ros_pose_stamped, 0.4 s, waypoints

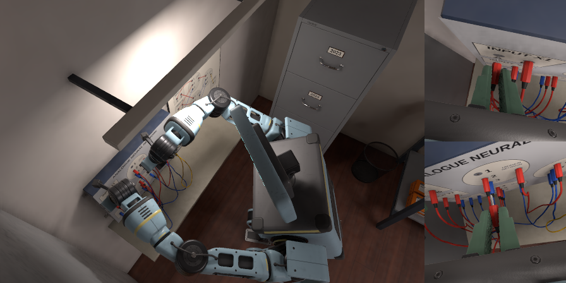R 616 -66 371, 46 -9 -88, -45 -88 -14, 11. L 739 69 314, 47 -15 -87, -46 -89 -9, 11. Base. Camera 317 415 1346, 4 -54 -84, -100 -10 1
right_pose: {position: {x: 0.6160, y: -0.0664, z: 0.3711}, orientation: {x: -0.940, y: 0.242, z: -0.241, w: 0.015}}
right_gripper: {position: 0.0111}
left_pose: {position: {x: 0.7390, y: 0.0688, z: 0.3137}, orientation: {x: 0.937, y: -0.238, z: 0.256, w: 0.017}}
left_gripper: {position: 0.0115}
base: {forward: 0.0000, left: 0.0000, turn_left: 0.000}

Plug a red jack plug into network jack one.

right_pose: {position: {x: 0.6166, y: -0.0666, z: 0.3708}, orientation: {x: -0.940, y: 0.242, z: -0.240, w: 0.015}}
right_gripper: {position: 0.0005}
left_pose: {position: {x: 0.7485, y: 0.0647, z: 0.3137}, orientation: {x: 0.937, y: -0.238, z: 0.256, w: 0.017}}
left_gripper: {position: 0.0005}
base: {forward: 0.0002, left: 0.0001, turn_left: 0.000}
